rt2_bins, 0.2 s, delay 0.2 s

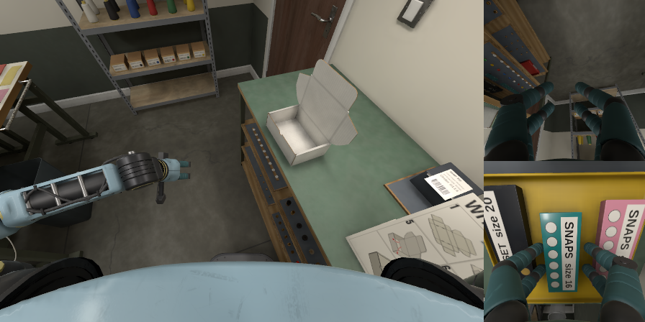R 175 -722 877, 0 0 -100, 31 -95 0, 56, tips 19 -37 131, 19 36 131, -19 36 131, -19 -36 131. L 413 217 930, 50 -2 -86, 4 100 0, 30, tips 18 23 131, 19 -23 131, -19 -23 131, -19 23 131. Base. Head 0 58. Camera 120 0 1455, 53 0 -85, 0 -100 0

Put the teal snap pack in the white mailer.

0 128 128 128 128 128 128 172 128 135 127 128 119 126 128 119 126 128 138 126 128 128 128 128 128 128 187 128 128 128 128 128 128 128 128 128 128 128 128 128 128 128 128 128
